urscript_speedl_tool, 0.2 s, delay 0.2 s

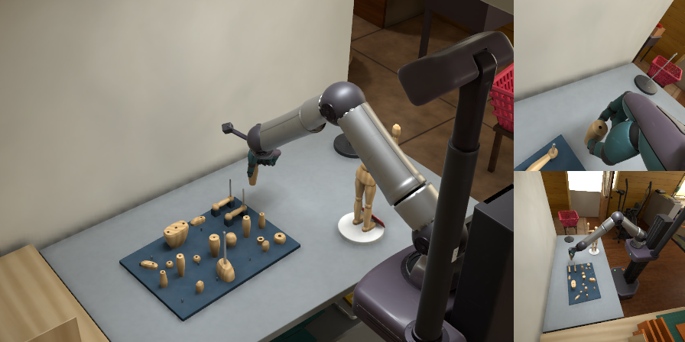R -7 1380 1803, -25 97 9, 37 1 93, 13, tips 15 29 124, 15 68 125, 7 45 63, -10 43 56, -22 41 51. Base. Camera 1517, 0 61 79, 100 0 0

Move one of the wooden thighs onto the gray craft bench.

speedl(in_tool([-0.123, 0.133, 0.115, 0.00, 0.00, 0.00]), a=5)
rq_move(255)
set_thumb([0.000, 0.000, 0.000])
set_index([0.000, 0.000, 0.000])
set_middle([0.000, 0.000, 0.000])
set_ring([0.000, 0.000, 0.000])
set_little([0.000, 0.000, 0.000])
set_base([0.000, 0.000, 0.00])
